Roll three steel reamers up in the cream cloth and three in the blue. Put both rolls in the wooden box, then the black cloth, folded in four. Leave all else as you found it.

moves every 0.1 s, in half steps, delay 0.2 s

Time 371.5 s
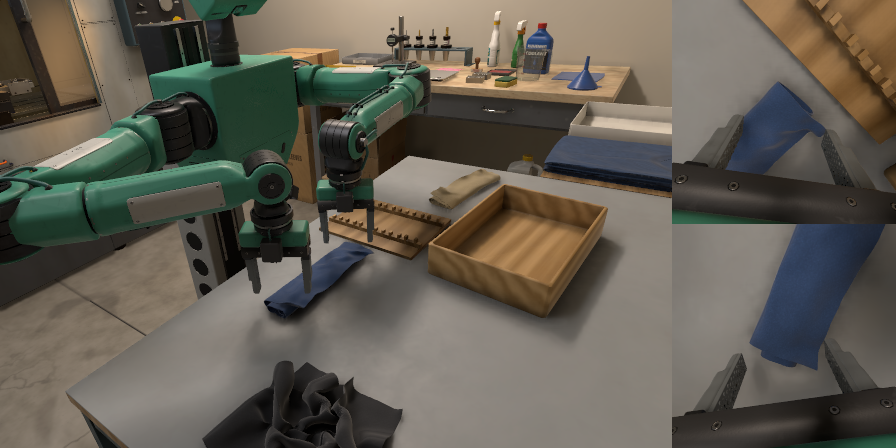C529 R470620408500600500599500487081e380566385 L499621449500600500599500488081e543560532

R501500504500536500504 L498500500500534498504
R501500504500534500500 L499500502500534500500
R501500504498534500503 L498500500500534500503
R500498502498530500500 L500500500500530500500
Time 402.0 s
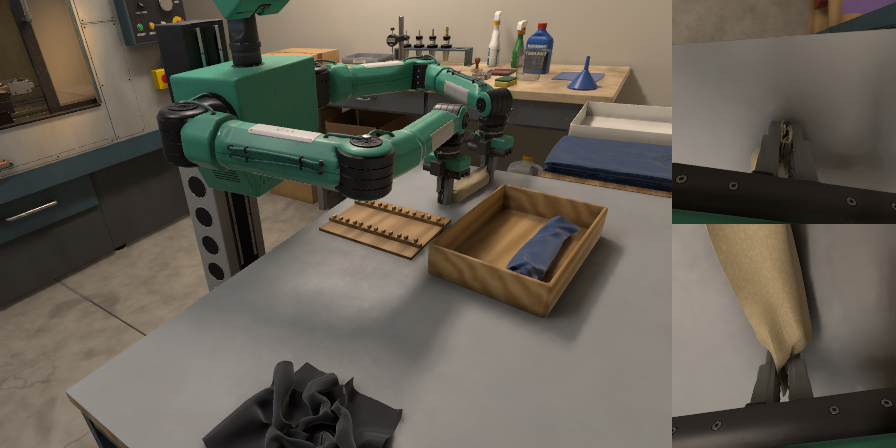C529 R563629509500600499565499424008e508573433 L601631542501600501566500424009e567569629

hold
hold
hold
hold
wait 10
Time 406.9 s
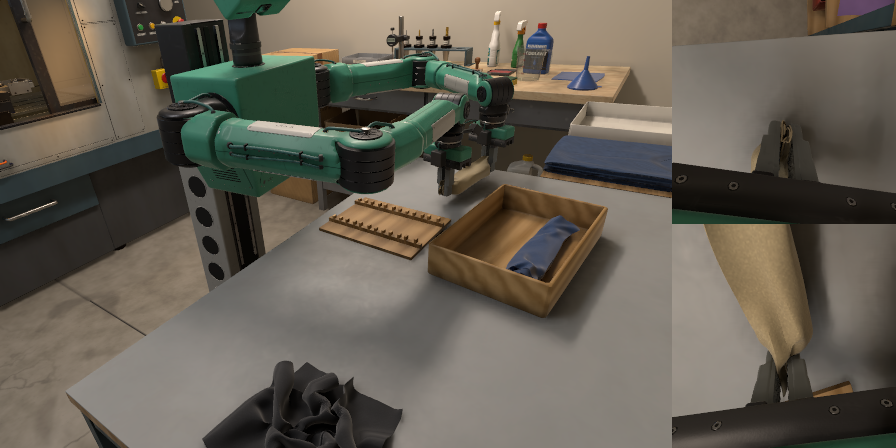C529 R563622509499600499565500424008e508569433 L600623542501600500565500424009e567566629

R499488502
hold
L496494499
hold
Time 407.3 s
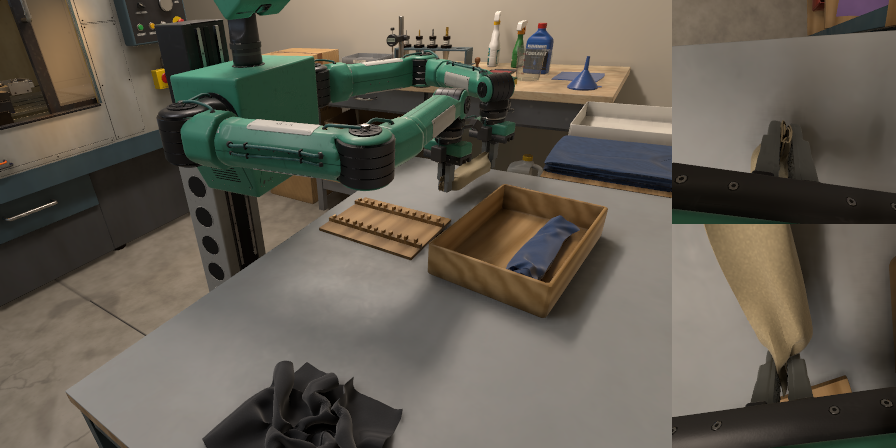C529 R563620509499600499565500424008e508568433 L600622542501600501565500424009e567566629

hold
hold
hold
hold
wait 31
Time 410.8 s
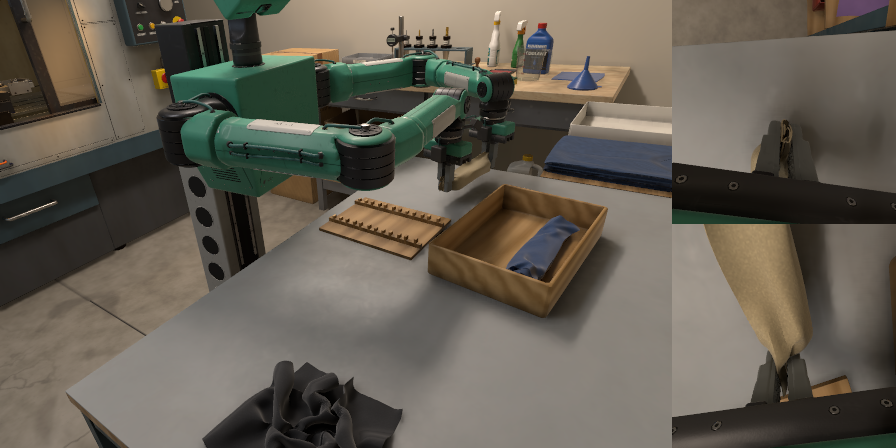C529 R563620509499600499565500424008e508568433 L600621542501600501565500424008e567566629

hold
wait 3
R498490500 L497490497
R498482500 L497482495
R498472499 L495472495
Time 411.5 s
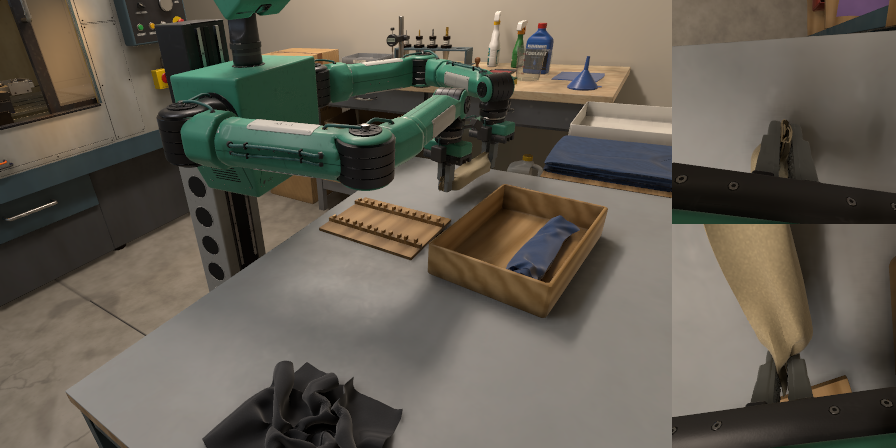C529 R563620509500600499565500424008e508568433 L600621542501600500565500424008e567566629

R497462497 L494462493
R498452492 L495452487
R497446486501498498500 L494446483e508478482
R496448476 L490448474
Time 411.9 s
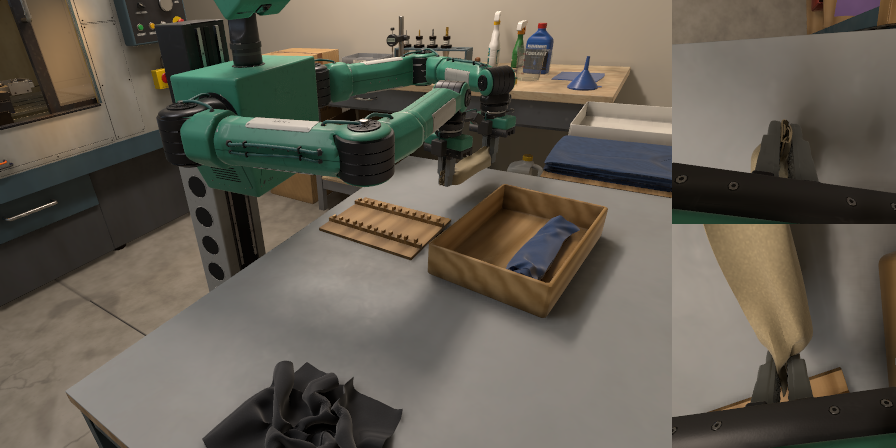C529 R563614507500600499565500424008e508565432 L600615541501600500565500424008e567564628

R495454468 L490454465498498500500
R494462456500498500500 L489462455
R496468448500496500500 L489468445500496502500
R496474439500496500500 L490476439
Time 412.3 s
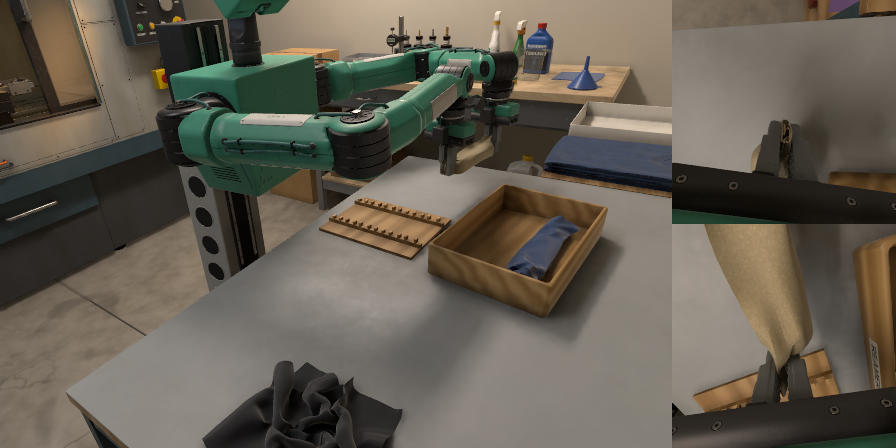C529 R562604499500600499566499425008e505560427 L599606533501600500566500425008e570560622

R497480435502496500500 L491482434500496500500
R498486433501496498500 L492486432498496500500e518490436
R500490430500496498500 L494490430498496500500e515488435
R501492428500496500500 L493494428498496500500
